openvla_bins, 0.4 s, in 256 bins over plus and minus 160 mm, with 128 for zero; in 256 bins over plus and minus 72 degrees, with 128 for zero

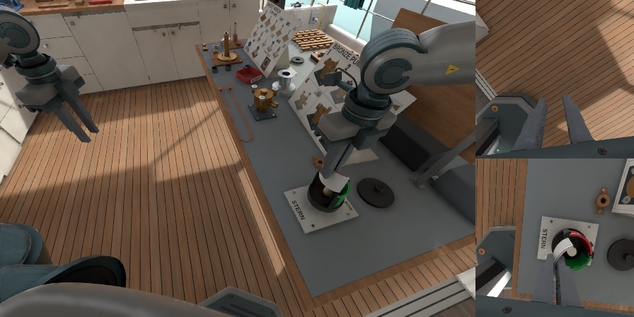R 217 31 486, 1 65 76, 96 -22 18, 6. L -422 -71 575, 1 65 76, 14 -76 64, 29. Base. Camera 579, 0 -65 -76

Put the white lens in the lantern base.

128 138 143 128 128 128 0 128 128 128 128 128 128 57 128 128 128
